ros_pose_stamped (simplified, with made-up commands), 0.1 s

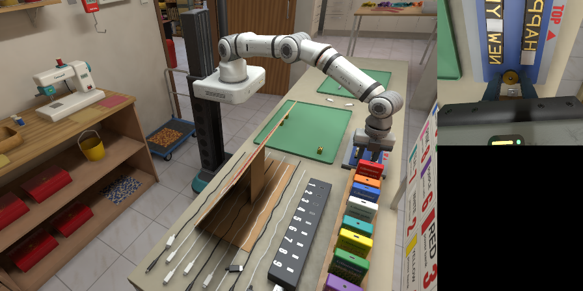R 754 -297 40, 0 -1 -100, 99 14 0, 31. Base. Camera 706 -1102 642, -47 65 -59, 84 53 -9
pose: {position: {x: 0.7541, y: -0.2967, z: 0.0400}, orientation: {x: 0.655, y: 0.755, z: -0.002, w: 0.003}}
gripper: {position: 0.0313}
base: {forward: 0.0000, left: 0.0000, turn_left: 0.000}

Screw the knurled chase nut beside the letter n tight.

pose: {position: {x: 0.7543, y: -0.2967, z: 0.0406}, orientation: {x: 0.453, y: 0.892, z: -0.001, w: 0.003}}
gripper: {position: 0.0173}
base: {forward: 0.0001, left: 0.0000, turn_left: 0.000}
